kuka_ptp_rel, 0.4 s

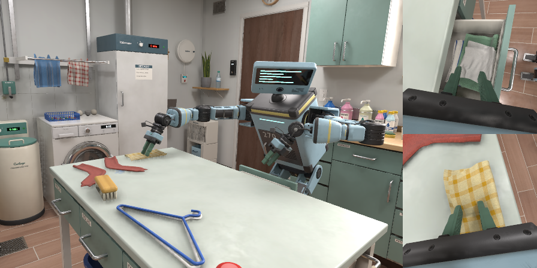R joints 122 25 -97 33 -90 55 -170, 809 -352 879, 53 0 -85, 0 -100 0, 32. L joints 127 69 -95 131 86 -55 -32, 462 199 904, 33 -46 -82, -93 0 -37, 35. Torso joints 338. Base. Camera 1575 1003 1300, -64 -74 -20, -76 65 3

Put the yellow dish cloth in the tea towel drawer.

R: PTP_REL {A1 1.64, A2 2.97, A3 -2.63, A4 10.25, A5 -2.96, A6 2.46, A7 10.58}
L: PTP_REL {A1 -0.02, A2 0.02, A3 0.00, A4 -0.03, A5 0.03, A6 0.01, A7 -0.06}
